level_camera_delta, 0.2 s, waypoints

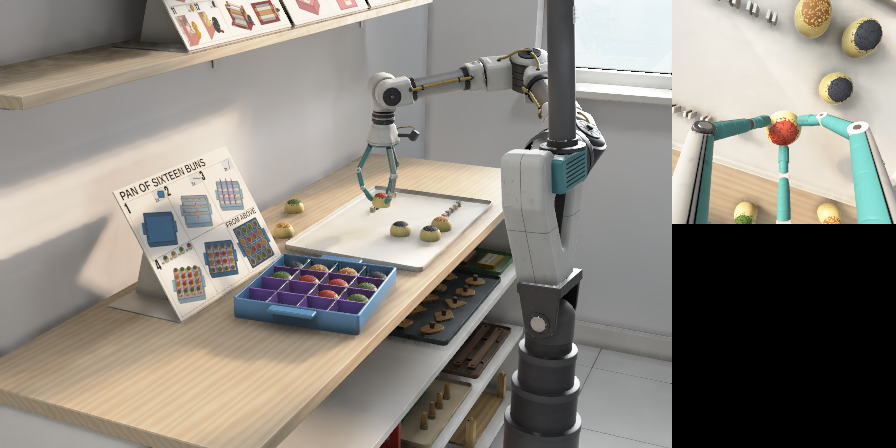R 119 744 2374, 0 100 0, -57 0 -82, 42, tips 0 -27 199, 23 13 199, -24 13 199. Base. Camera 821, 0 33 95, 100 0 0

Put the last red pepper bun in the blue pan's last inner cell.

R479492446500500500485t500505499i493496497m508496498 B500500500
